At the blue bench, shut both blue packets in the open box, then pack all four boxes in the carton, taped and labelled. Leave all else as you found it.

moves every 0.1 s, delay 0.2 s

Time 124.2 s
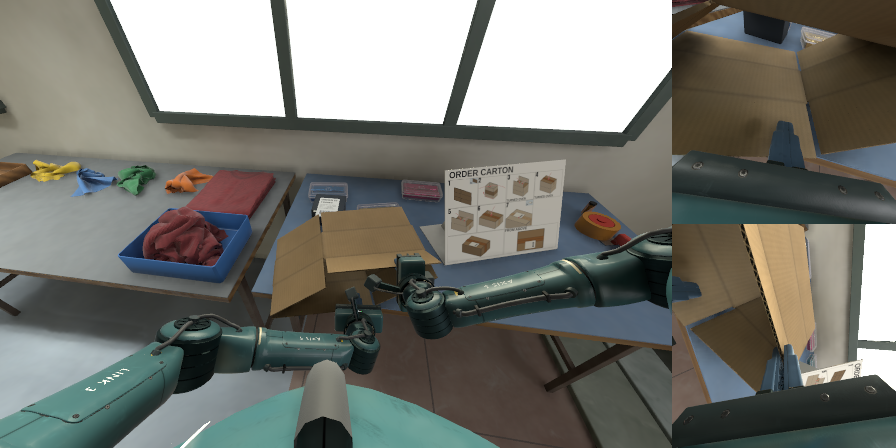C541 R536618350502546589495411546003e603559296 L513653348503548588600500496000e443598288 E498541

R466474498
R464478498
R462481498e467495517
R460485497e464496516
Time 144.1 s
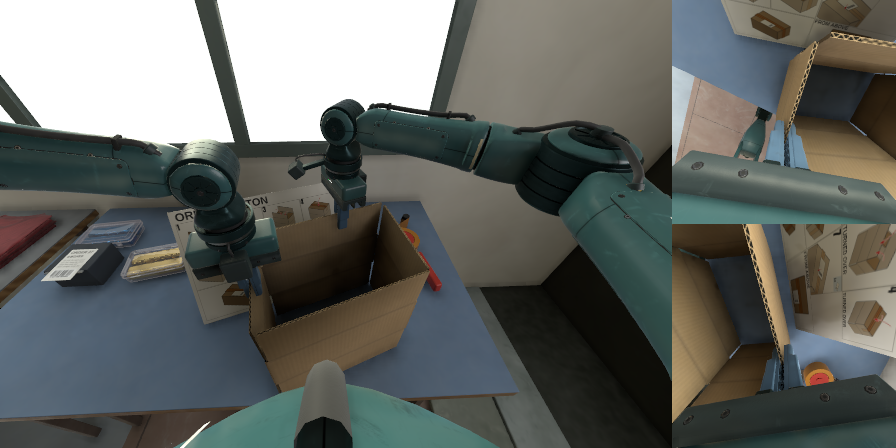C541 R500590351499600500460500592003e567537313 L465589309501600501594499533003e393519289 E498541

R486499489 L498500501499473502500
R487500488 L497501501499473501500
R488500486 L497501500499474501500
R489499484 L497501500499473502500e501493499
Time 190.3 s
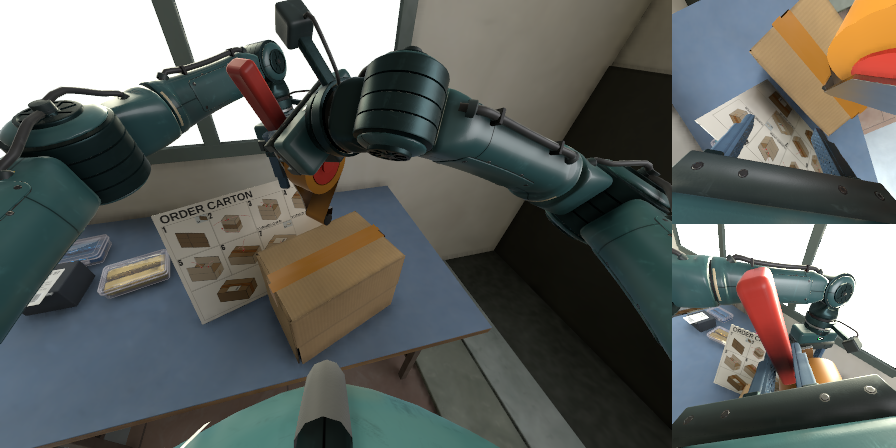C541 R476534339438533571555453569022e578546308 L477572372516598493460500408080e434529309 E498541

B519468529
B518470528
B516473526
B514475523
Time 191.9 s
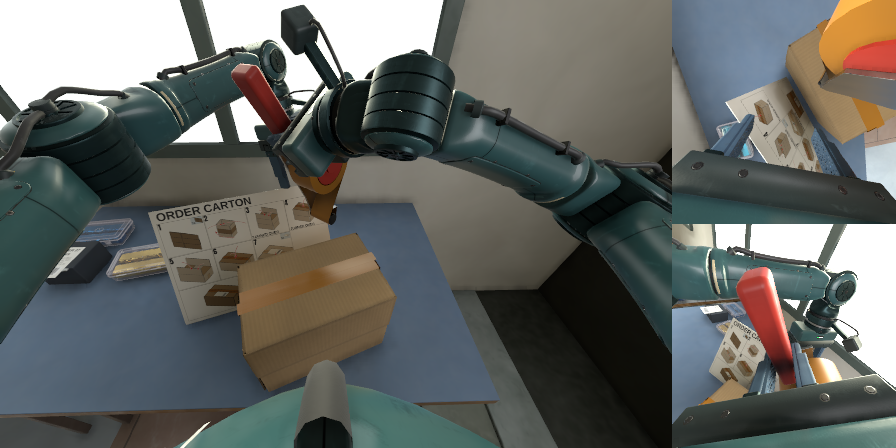C541 R478536340436535569549449571022e581546310 L477572372516598493460500408080e435529309 E498541

R525528509506486483500
R524528509505486483500
R524529509505487483500
R523529509506487484500
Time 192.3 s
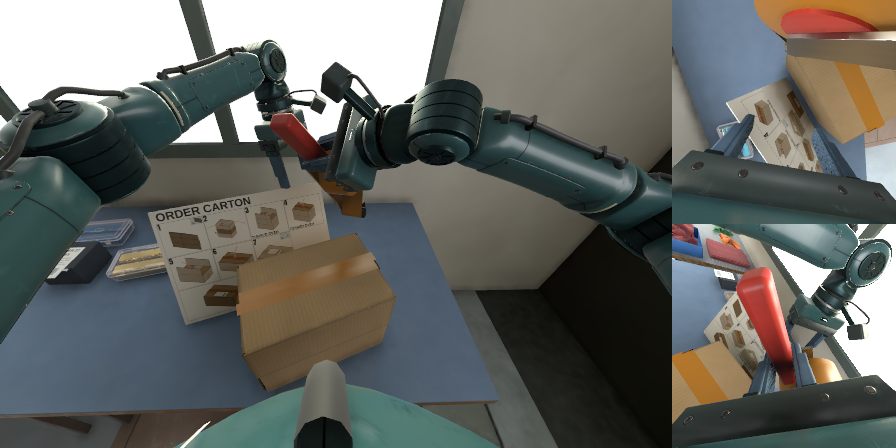C541 R489548344432545558520435574022e595547303 L477572372516598493460500408080e435529309 E498541

R523530509506487485500
R523530509506487485500
R524530509506487484500
R524531509506487484500
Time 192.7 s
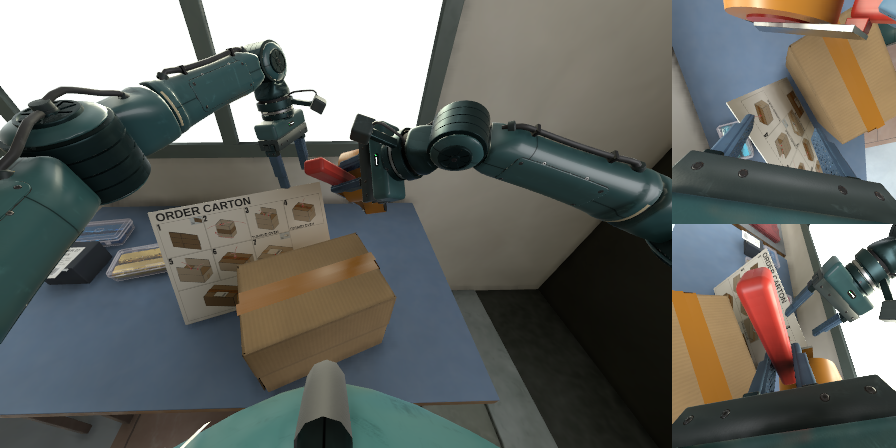C541 R499562348433557548489429570022e604548297 L477572372516598493460500408080e435529309 E498541

R525532510506487483500
R527533510506486483500
R528534511507485482500
R530536512507485481500e502501498
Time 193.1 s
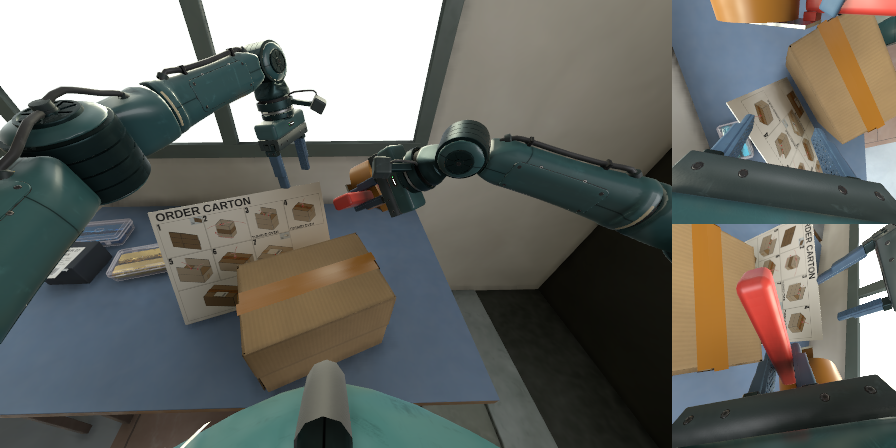C541 R509576353440569540459431559022e607549294 L477572372516598493460500408080e435529309 E498541

R532539513507483480500e501501499
R534540514508482479500e500502500
R536543515509481478500e498505501
R538545516509480477500e497505502
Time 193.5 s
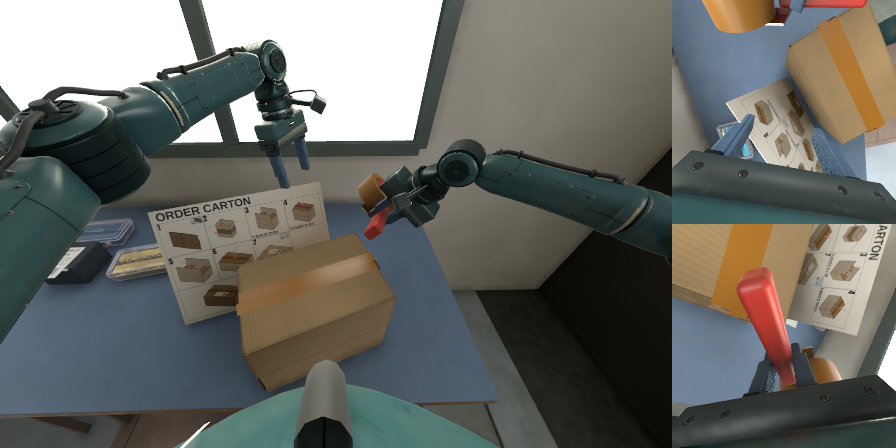C541 R523593358452582532428443539022e608550293 L477572372516598493460500408080e435529309 E498541

R538546516509481477500
R538547516509481477500
R536547516508481478500
R535547516508482479500
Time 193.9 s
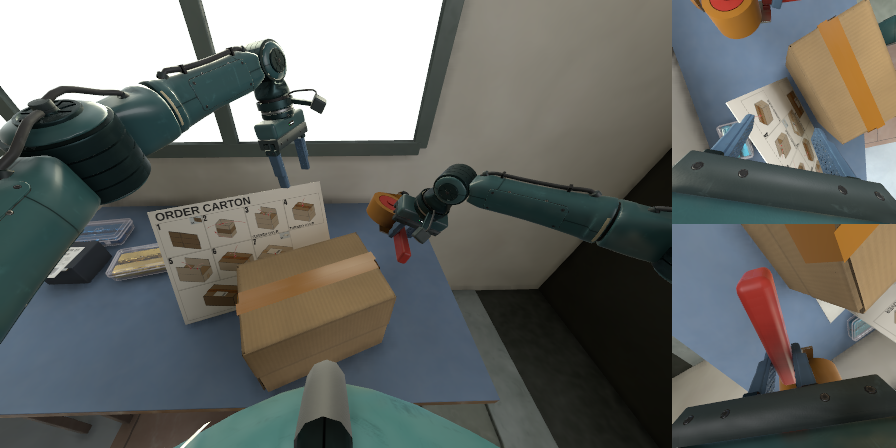C541 R537611364470590531407465512022e607553294 L477571372516598493460500408080e435529309 E498541

R527538513507486484500
R518526509505490489500
R508512505504495495500
hold
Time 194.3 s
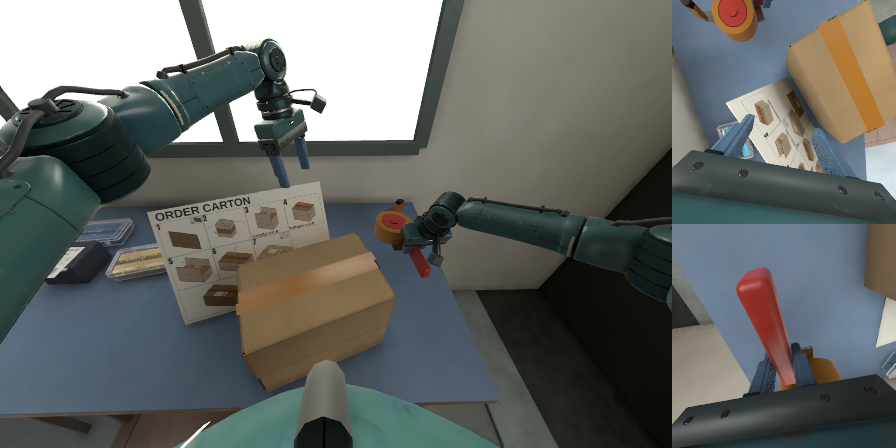C541 R553633371491594534402497483022e603558296 L477571372516598493460500408080e435529309 E498541

R500498500
hold
hold
hold
hold
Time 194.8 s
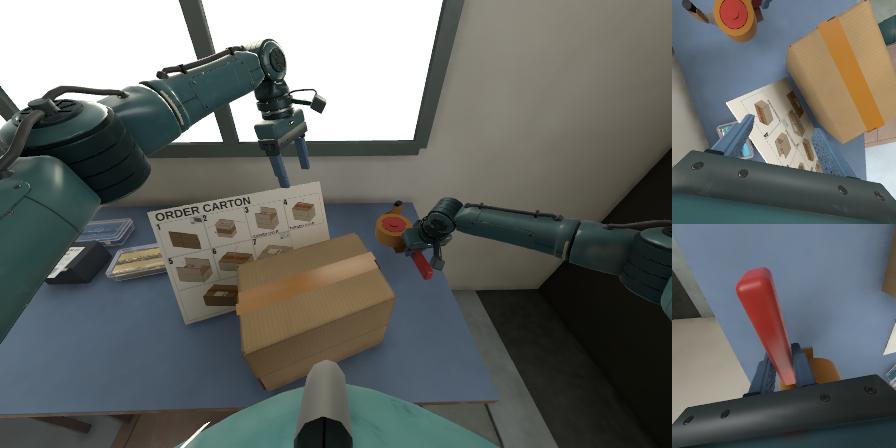C541 R554635372493593536402500480022e602560296 L477571372516598493460500408080e435529309 E498541

R500497499
hold
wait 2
R500511500
R500523500
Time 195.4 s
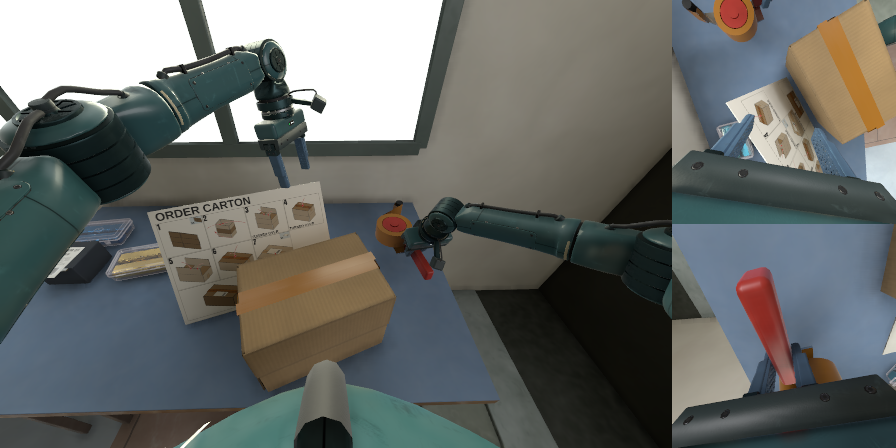C541 R554635372493593536402500481022e603559296 L477571372516598493460500408080e435529309 E498541

R500528500e492510503
R499524501
R500519500
R500514499
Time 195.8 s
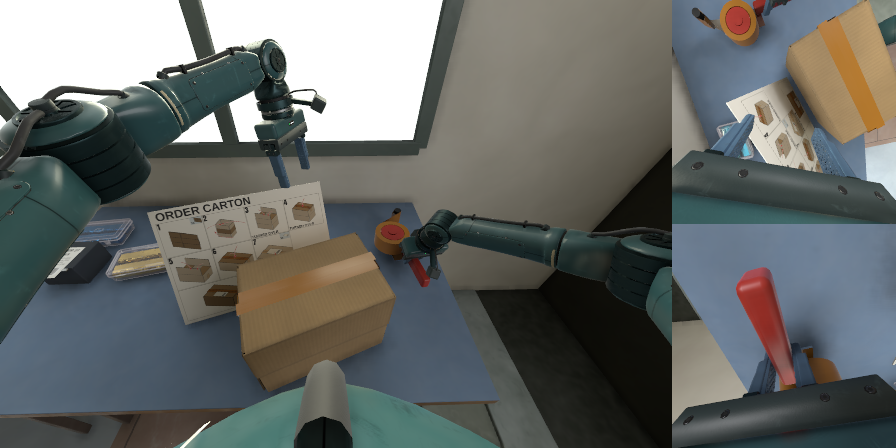C541 R554645372493593536402500480022e600563297 L477572372516598493460500408080e435529309 E498541

R500511500
R500509500
R500505500
hold
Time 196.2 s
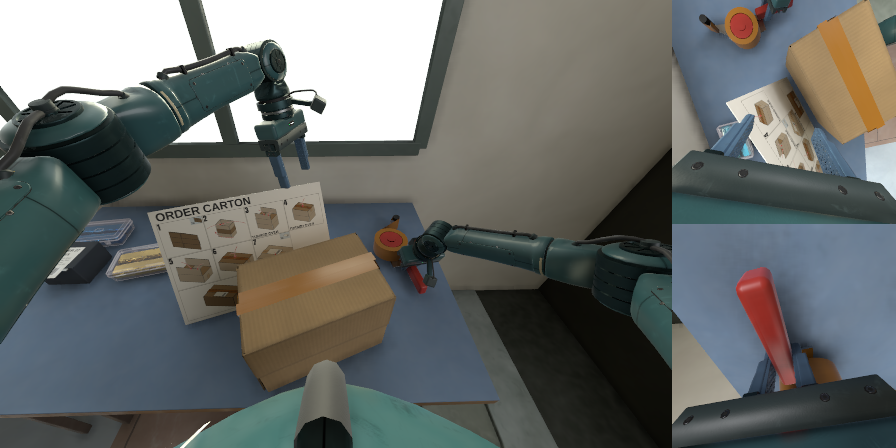C541 R554652372493593536402500481022e598567297 L477572372516598493460500408080e435529309 E498541

hold
hold
R500501500499500500528
hold
hold
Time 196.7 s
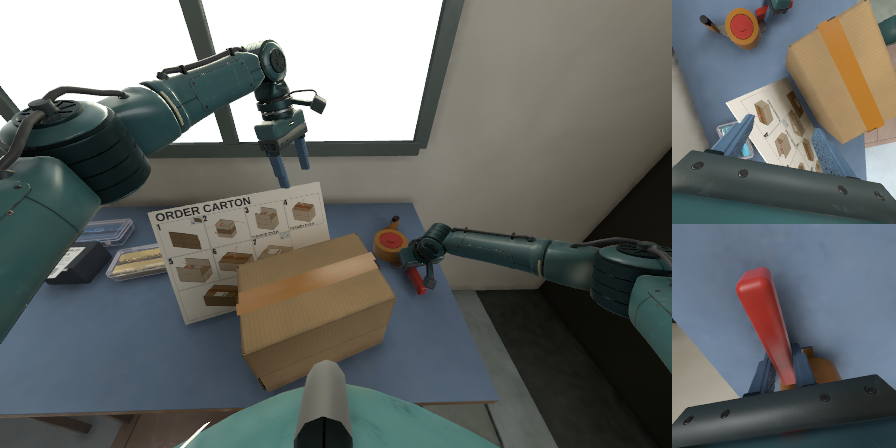C541 R554653372493593537402500480022e597567297 L477572372516598493460500408080e435529309 E498541

hold
hold
hold
hold
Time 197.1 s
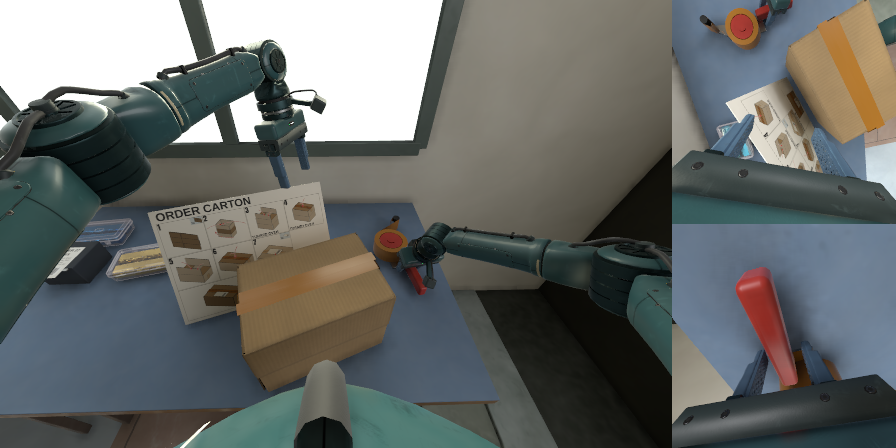C541 R554653372493593536402500480050e597568297 L477572372516598493460500408080e435529309 E498541

hold
R500490496500500500505 L516492501502497490480
R501481492 L534483501505494479500
R502477491501500500500 L544476500507491470500
R502477491 L547473499507490464500e464517495
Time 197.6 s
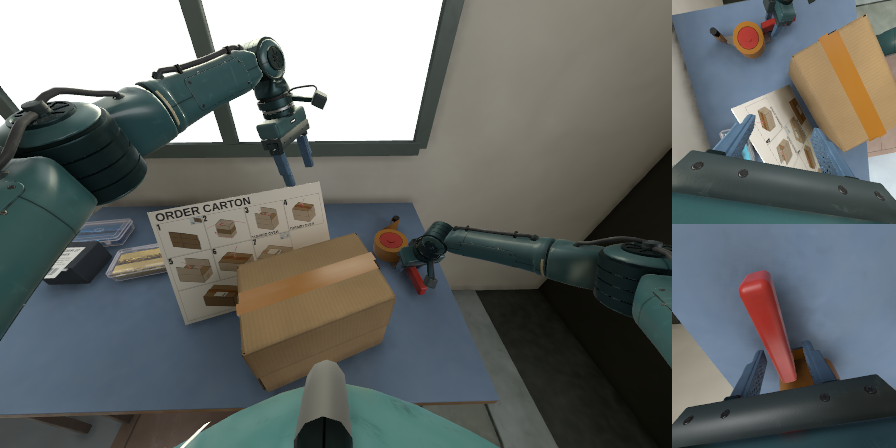C541 R554652371493593536402500480051e598567297 L480570372522597495462503408077e434530309 E498541

R502477492 L540474497507490462500e460523493
R501479492499501501505 L530477495506490464500
R498482491496505503500 L521479493505490465500
R495488490492510504500 L513482491505490466500
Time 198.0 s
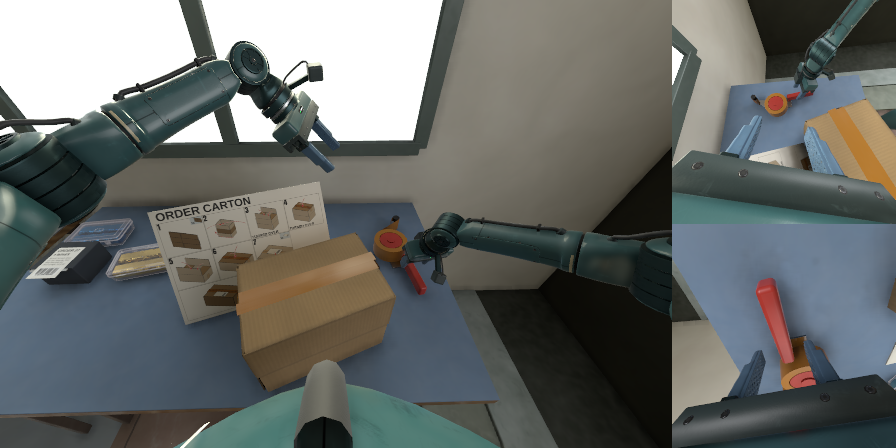C541 R555640367493593537402500481059e604562294 L500559371570570512487529405060e419537307 E498541

R494491491489514506500 L504484488505490466500
R492493491487517508500 L495485484504490465500e469547474
R491494490486517509500 L485485480503490465500
R490494490486517510500 L475487476502490467500
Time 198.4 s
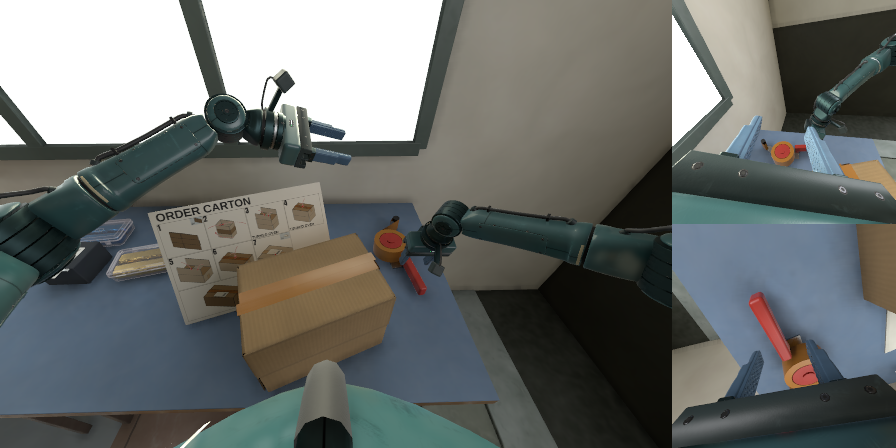C541 R553635363490596526400491498060e606559294 L504551366592526528518535408060e404554300 E498541

R490494489486517511500 L465492472501490471500
R490493489486516511500 L460496469500491476500
R491493490486515511500 L457501466499493482500
R490493490486515512500 L455506463497495486500
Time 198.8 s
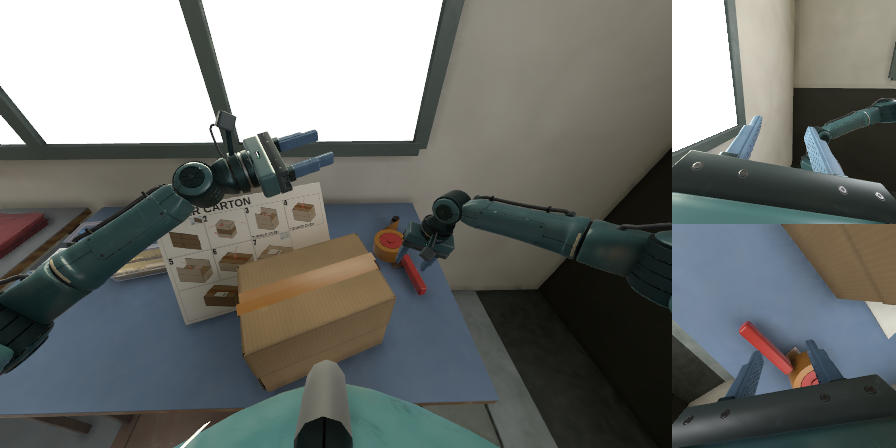C541 R549632358479597509406478527060e604560295 L492546355589483542545522414060e393576284 E498541

R490492490485514513500 L455513461495496492500e479519438
R490492490485513513500 L458519461494498498500e477505437
R490492490484513513500 L462525463493500502500e480497439
R490492490484512513500 L467531464492501505500e486495441
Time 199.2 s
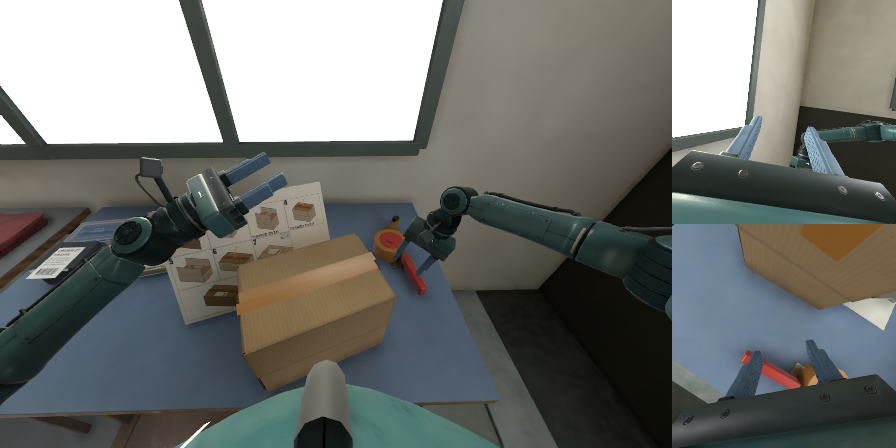C541 R544628354462592494420470553060e604561294 L472550339581472551555509417060e385589258 E498541

R490492490484511513500 L472537467492503508500
R490491490483511512500 L474543469491504511500
R489490491482510513500 L475550471490504514500
R489490491482510513500e497507500 L477556472490505516500e490476469
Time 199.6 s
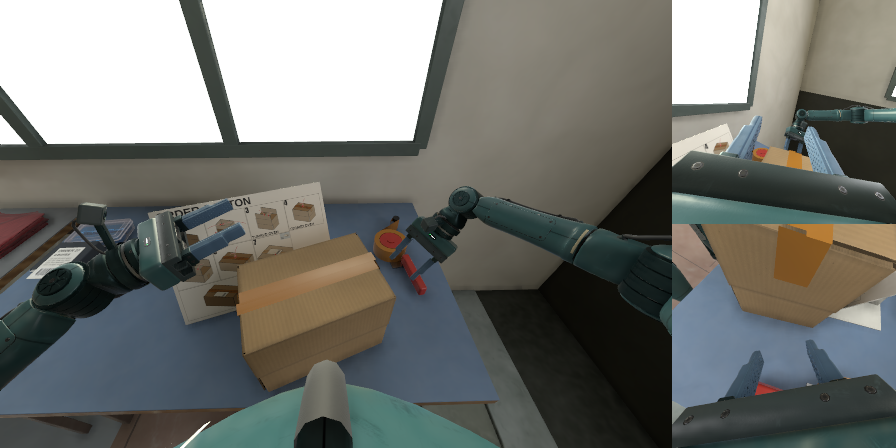C541 R540625349442579481438472573060e604565293 L457564324584486552553503415060e377587233 E498541

R490491491482509513500e497506499 L480561476490507517500e490477481
R490490492482508512500 L482564480490507517500e492480492
R491491494484507510500 L484565483491507517500e492484501
R493492494486506508500 L485565485491507516500e492487508
